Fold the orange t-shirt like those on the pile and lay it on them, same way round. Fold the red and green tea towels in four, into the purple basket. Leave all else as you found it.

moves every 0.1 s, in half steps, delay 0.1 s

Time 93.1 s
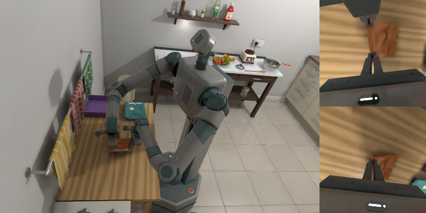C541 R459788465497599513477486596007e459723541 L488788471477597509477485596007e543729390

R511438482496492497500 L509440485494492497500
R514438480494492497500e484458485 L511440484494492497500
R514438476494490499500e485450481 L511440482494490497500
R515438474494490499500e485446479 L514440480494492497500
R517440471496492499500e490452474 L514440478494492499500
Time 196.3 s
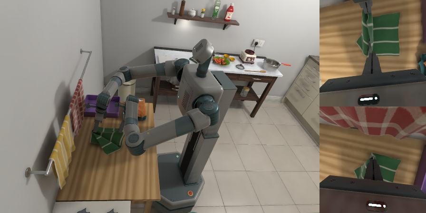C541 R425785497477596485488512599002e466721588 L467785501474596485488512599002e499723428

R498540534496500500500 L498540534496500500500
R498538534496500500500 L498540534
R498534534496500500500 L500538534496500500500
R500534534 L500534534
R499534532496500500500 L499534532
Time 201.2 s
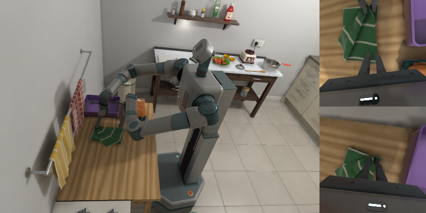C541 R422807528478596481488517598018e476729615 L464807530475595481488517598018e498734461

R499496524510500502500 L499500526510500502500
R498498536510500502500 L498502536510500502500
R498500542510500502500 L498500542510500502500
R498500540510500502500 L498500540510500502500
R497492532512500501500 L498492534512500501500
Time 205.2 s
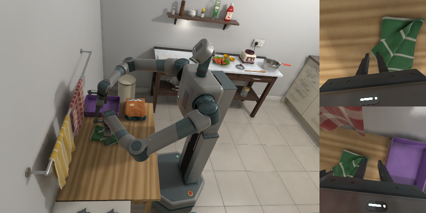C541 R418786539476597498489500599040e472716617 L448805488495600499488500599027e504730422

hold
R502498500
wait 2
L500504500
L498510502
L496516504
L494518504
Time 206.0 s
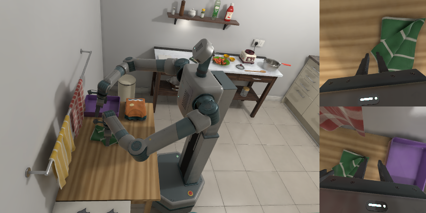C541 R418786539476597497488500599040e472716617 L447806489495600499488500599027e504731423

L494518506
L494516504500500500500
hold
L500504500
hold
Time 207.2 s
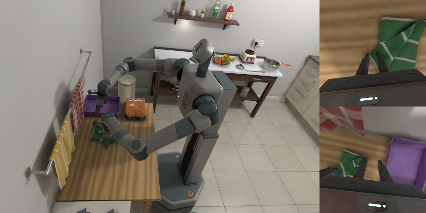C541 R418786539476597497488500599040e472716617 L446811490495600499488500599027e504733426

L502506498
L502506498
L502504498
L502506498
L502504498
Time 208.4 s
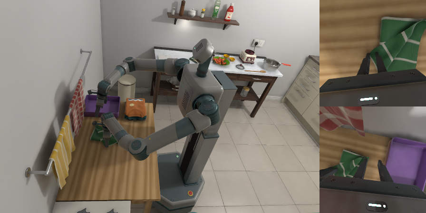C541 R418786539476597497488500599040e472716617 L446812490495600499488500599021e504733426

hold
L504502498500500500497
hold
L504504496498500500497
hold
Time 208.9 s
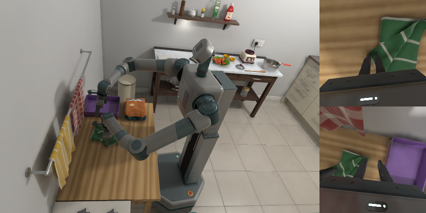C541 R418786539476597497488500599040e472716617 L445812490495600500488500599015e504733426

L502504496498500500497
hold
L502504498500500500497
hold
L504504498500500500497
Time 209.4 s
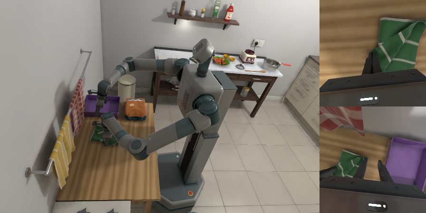C541 R418786540476597497488500599040e472716617 L445812490495600499488500599003e504733427

hold
hold
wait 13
L502484498
L504472498498502502500
L502464498500510502500
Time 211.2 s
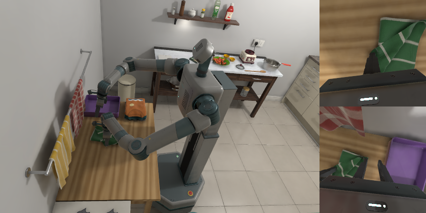C541 R418786539476597497488500599040e472716617 L446812490495600499488500599000e504733426

L504468498500520500500
L506474498500530498500
L508482498500536498500
L506488498500528498500
hold
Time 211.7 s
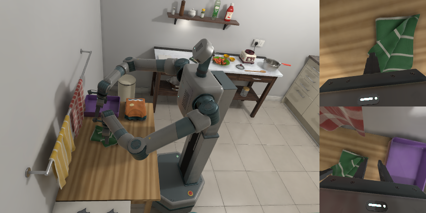C541 R418786539476597497488500599040e472716617 L446806490495600500503500600000e503730424

hold
hold
hold
L504494498500514498540
L506492498500530498540
L506490496502540498540
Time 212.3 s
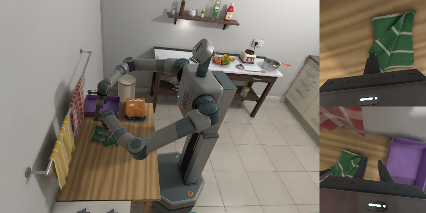C541 R418786539476597497488500599040e472716617 L446805490496600500511500599002e503729424

L508492496502544498517
L508492496502544496500
L508494496500544496500
L506494496500544496500e492484502
L506496496500544498500
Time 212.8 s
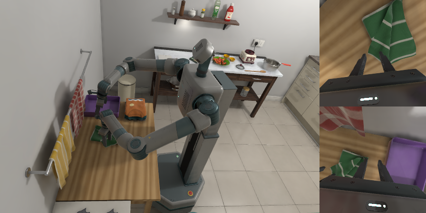C541 R418786539476597497488500599040e472716617 L447804489499600502542499591050e503727423

L506496498500544498500
L506498498500544498500
L504500498500544498500
L502504498500544500500
L502508498500542500500
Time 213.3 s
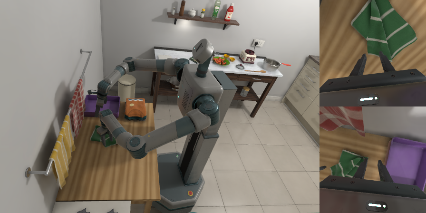C541 R418786539476597497488500599040e472716617 L448804489501600501569498573050e501724423

L502510500500538500500
L502508500500530500500
L502506500500522500500
L502502498500514500500
hold
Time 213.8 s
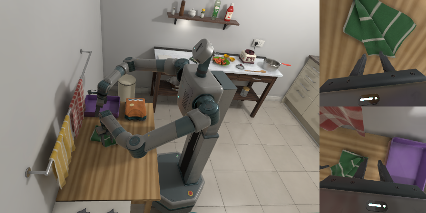C541 R418786539476597497488500599040e472716617 L448806489502600501585498552050e501724424

hold
hold
L502504498
L500510496
L498516496
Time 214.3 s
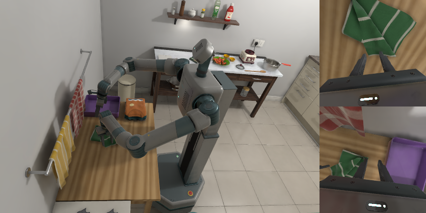C541 R418786539476597497488500599040e472716617 L448806488502600501587498550050e501724424

L498516494
L498516494
L498516494502498500500
hold
hold
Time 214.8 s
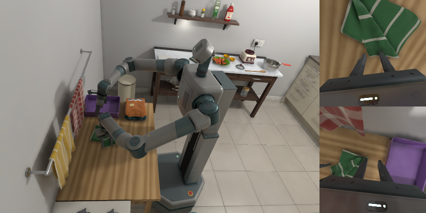C541 R418786539476597497488500599040e472716617 L447810488502600501587497550050e502726425

hold
L502498498
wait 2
L502500498
L502502498
L502506498
L504506500
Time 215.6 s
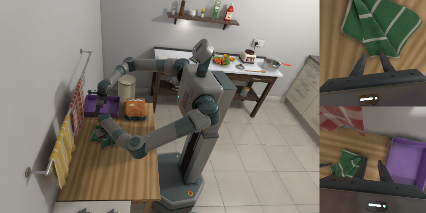C541 R418786539476597497488500599040e472716617 L446811487502600502586497550050e502727425

L504506500
L502506500
L502506498
L502508498
hold
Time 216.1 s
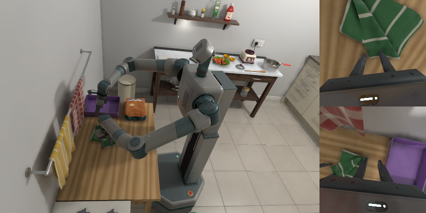C541 R418786539476597497488500599040e472716617 L447812487502600502586497550050e502728425

hold
L502506498
hold
hold
L502506498500500500497
L502504498
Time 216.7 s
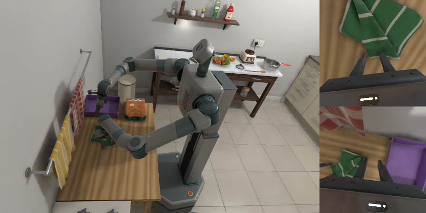C541 R418786539476597497488500599040e472716617 L447812487502600502586497550050e502728425

L504504498500500500497
hold
L504504498498500502497
hold
L502504498498500500497
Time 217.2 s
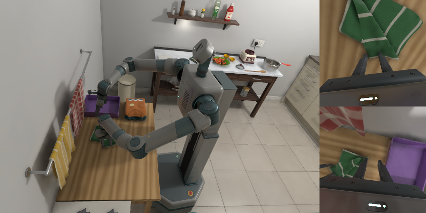C541 R418786539476597497488500599040e472716617 L447812487502600502586497550041e502728425

L502504498500500500500
L502504498500500500497
hold
L502506498498500502497
hold
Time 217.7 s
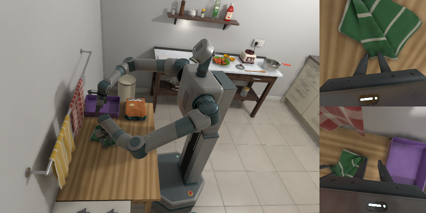C541 R418786539476597497488500599040e472716617 L447812488503600502587496550033e502728425

L502504496498500502497
hold
L502504496500500500497
L502506496
L502506496498500500497
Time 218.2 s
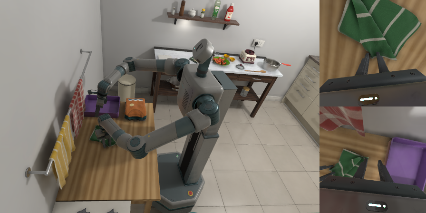C541 R418786540476597497488500599040e472716617 L447812488503600502587496550028e502728425

hold
L502504496498500502497
hold
L502506496498498502497
hold
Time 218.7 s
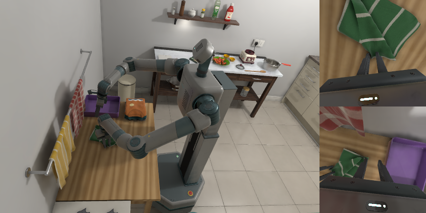C541 R418786539476597497488500599040e472716617 L447812488503600502587497549020e502728425

L502504496498500500497
hold
L502506496500500500497
hold
L502504496498498502497
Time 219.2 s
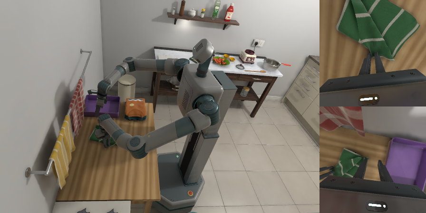C541 R418786539476597497488500599040e472716617 L447812488503600502587496550015e502728425

hold
L502506496498500502497
hold
L502504496500500500497
hold
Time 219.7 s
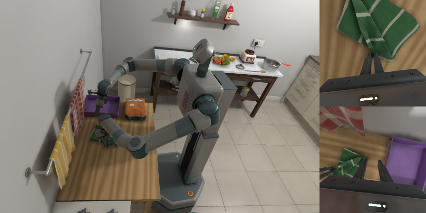C541 R418786539476597497488500599040e472716617 L447812487502600502587497550006e502728425

hold
hold
L504506498
hold
L504504498
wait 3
L504506498
hold
hold
L504504498
hold
hold
L504506498
hold
hold
L504506498498500500497
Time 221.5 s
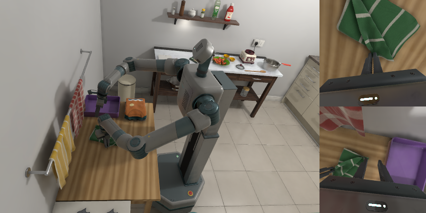C541 R418786539476597497488500599040e472716617 L446812487502600502587497550006e502728425

hold
hold
L504504498
L504502500500498500497
L504498500500496500500
L506492504498494502500
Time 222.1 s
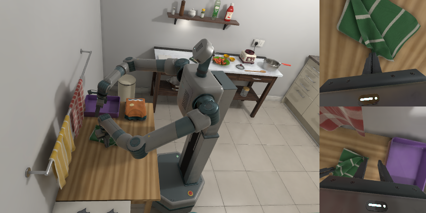C541 R418786539476597497488500599040e472716617 L446812487502600502587497550002e502728425

L508486506498490502500
L508478508498488502500
L508472510498486502500
L511470512498484502500
L513472513498482502500
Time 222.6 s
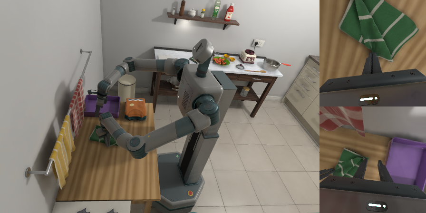C541 R418786539476597497488500599040e472716617 L447810489501600500583499556002e502727425

L515472515498480502500
L517472517500480500500
L519472519500480500500
L521472521500480500500
L521474521500480500500
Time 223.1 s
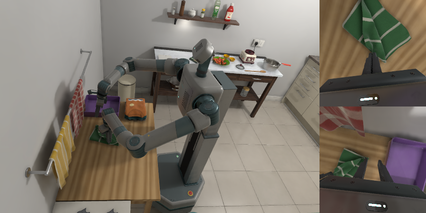C541 R418786539476597497488500599040e472716617 L450804492500600500574500567002e501726425

L523474523500482500500
L523476523500482500500
L523478523500482500500
L523484523500480500500
L523488523500480500500
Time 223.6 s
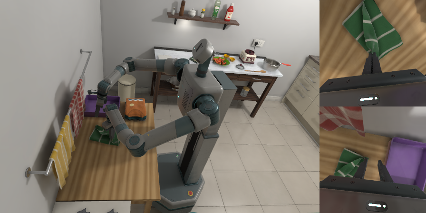C541 R418786539476597497488500599040e472716617 L454799497500600499564501577002e501725426

L523494521498480500500
L523498519498482500500
L521502517496482502500e497504516
L521506517494482502500e497504518
L519508515494480502500
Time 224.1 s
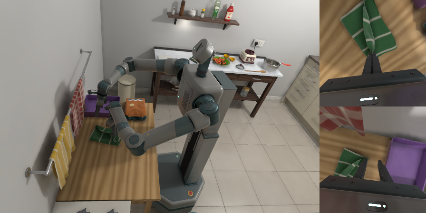C541 R418786539476597497488500599040e472716617 L459798502500600498552502585002e500726429

L519512517494480502500
L519514517494482502500
L521514517494482502500
L521514517494482502500
L523516517494482502500
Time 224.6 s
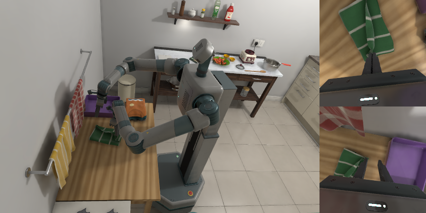C541 R418786539476597497488500599040e472716617 L462800506499600493540507591002e500729434

L523518519494482502500
L521518521496482504500
L521516525498482502500
L521514525498482502500
L519514523500484502500
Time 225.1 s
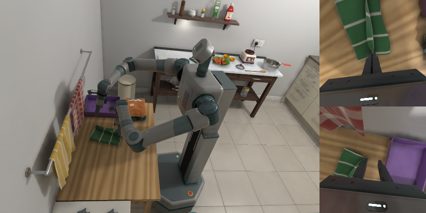C541 R418786539476597497488500599040e472716617 L466804510498599489527511596002e500732439

L517512521500488502500
L515508517500490502500
L513506513
L508504508500496500500
hold
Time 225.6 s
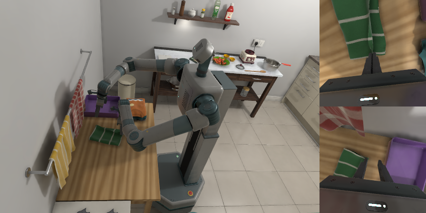C541 R418786539476597497488500599040e472716617 L469807515498599489518511598002e501736443

hold
hold
L502498500500500502518
hold
hold
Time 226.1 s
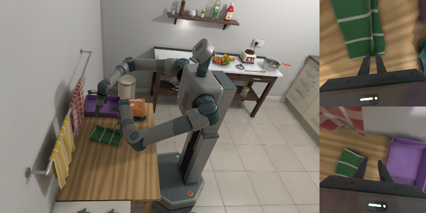C541 R418786539476597497488500599040e472716617 L470808515498599489518512598020e501736444

hold
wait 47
L504496508
L507496520
L510498538
L512498554
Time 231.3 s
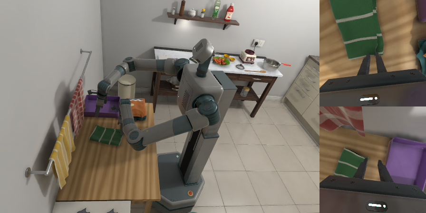C541 R418786539476597497488500599040e472716617 L470807518498599489518512598020e501736445

L513496563
L513488565e491494560
L512468554502500500500e488484545
L508448534e487476523
L500436506508500500500e488474491
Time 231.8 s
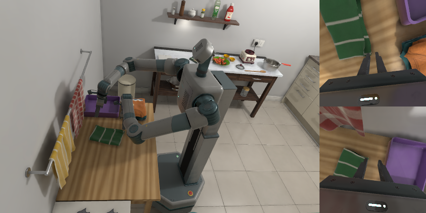C541 R418786540476597497488500599040e472716617 L472805530498599489518511598020e499736456

L493436482512498497500
L486442461516498497500
L480450447516500497500
L479462441514500497500
L479472439512500497500
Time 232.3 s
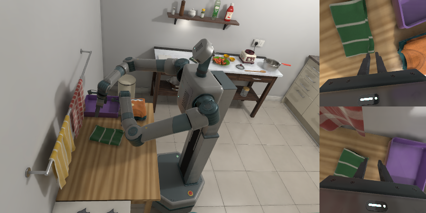C541 R418786539476597497488500599040e472716617 L470793525499600498517502598020e498731448

L479480439510500498500
L477486437508500500500
L477488435508500500500
L479492435506500500500
L482494445506500500500
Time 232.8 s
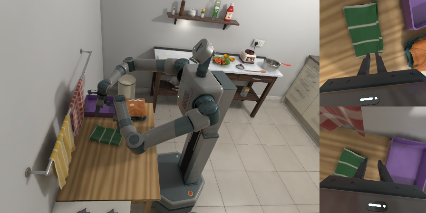C541 R418786539476597497488500599040e472716617 L464789512500600505517495598020e500730433

L486496457
L493498474
hold
hold
hold
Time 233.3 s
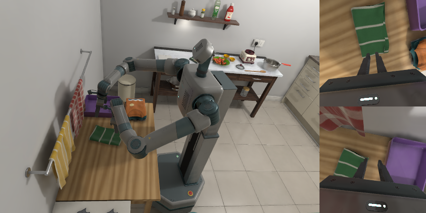C541 R418786539476597497488500599040e472716617 L462789505501600507517493598020e502729426

R507498488502502502510 L504498492502500502530
R513500475502504504500 L505498484502500506500
R522502455504508506500 L507500472505498512500
R527504439506512508500 L506502464507498516500
R529506429508514510500 L506506462509498518500e533510440
